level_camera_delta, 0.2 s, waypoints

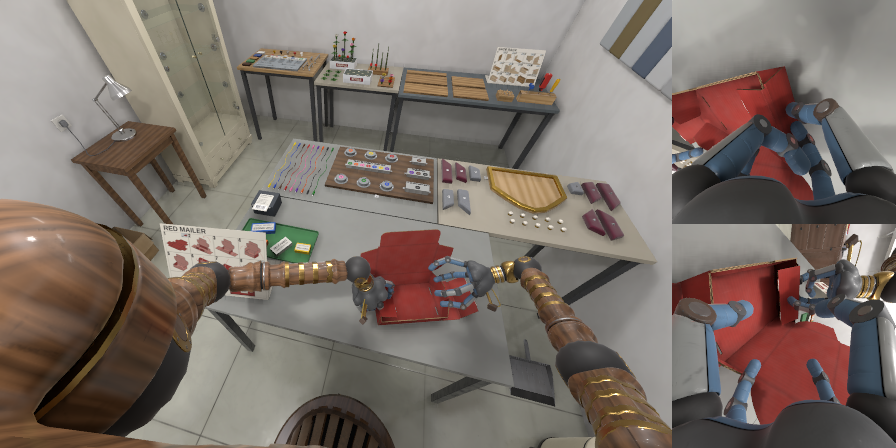R 381 886 443, -89 45 1, -31 -63 71, 119, tips 0 -69 179, 69 0 179, 0 69 179, -71 0 179. L 155 964 407, 32 95 2, -80 28 -53, 50, tips 0 18 179, -26 0 113, 3 -52 177, -27 0 179. Base. Camera 1030, 0 77 64, 100 0 0

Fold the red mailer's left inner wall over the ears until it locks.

R500507502500501500501t500500500i500500500m500501500r501501500 L500501500500500500499t500501501i500500500m500501500r499501501 B500500500
